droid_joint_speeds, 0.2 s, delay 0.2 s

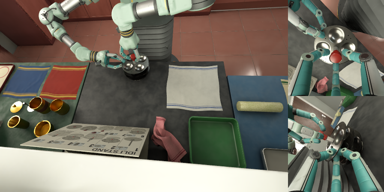R joints 58 68 -90 118 -21 36 -121, 375 -123 92, 9 98 -18, -2 -18 -98, 0, tips 0 -8 145, 5 4 145, -4 4 146. L joints 111 5 -103 107 -99 88 -127, 384 -52 149, 0 0 -100, -95 32 0, 38, tips 0 27 147, 23 -13 147, -23 -14 147. Torso joints 256. Base. Camera 905 123 751, -43 -14 -89, -9 99 -12

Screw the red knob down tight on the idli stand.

[0.00, 0.00, 0.00, 0.00, 0.00, 0.00, 0.00, 0.68, 0.000, 0.000, 0.000, 0.000, 0.000, 0.000, 0.000, 0.000, 0.000, -0.07, 0.00, 0.10, -0.02, -0.10, 0.15, 2.15, 0.73, 0.000, 0.000, 0.000, 0.000, 0.000, 0.000, 0.000, 0.000, 0.000, 0.000, 0.000, 0.000, 0.00]
